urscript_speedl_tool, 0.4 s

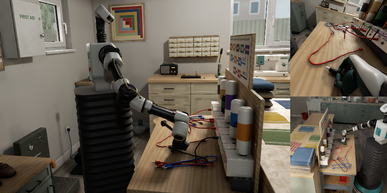R 140 597 1242, -32 92 24, 58 -2 82, 0, tips 18 37 105, 19 52 108, 6 44 65, -10 40 58, -21 41 53. Base. Camera 593, -1 22 98, 100 4 0

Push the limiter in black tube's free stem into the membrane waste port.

speedl(in_tool([0.018, 0.003, -0.048, 0.01, 0.01, 0.04]), a=5)
rq_move(254)
set_thumb([0.001, 0.003, -0.001])
set_index([0.002, -0.003, -0.002])
set_middle([0.000, 0.003, -0.005])
set_ring([0.000, 0.002, -0.003])
set_little([-0.001, 0.002, -0.002])
set_base([0.000, 0.000, 0.000])
